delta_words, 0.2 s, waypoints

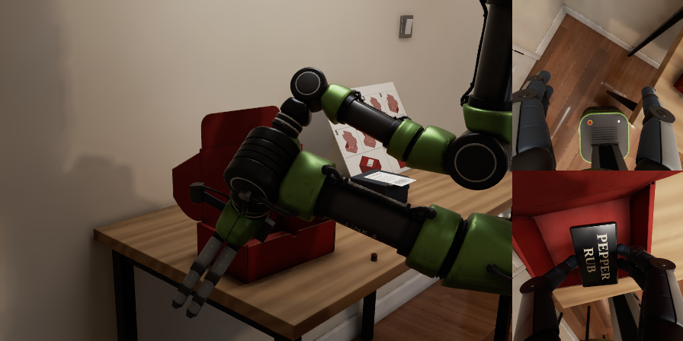R 47 379 1130, -2 99 11, 82 -4 57, 52, tips 0 -36 145, 12 33 146, -12 34 146. L -66 379 763, -44 89 15, 31 0 95, 126, tips 0 76 146, 12 -74 147, -12 -74 147. Base. Camera 501, 0 27 96, 100 -1 0

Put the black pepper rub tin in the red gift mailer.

R left 18 down 51 near 12 ccw 4 tipleft 1 close 14t500522495i500479495m500486498 L right 0 tipaway 0t500500500i500500500 B500500500
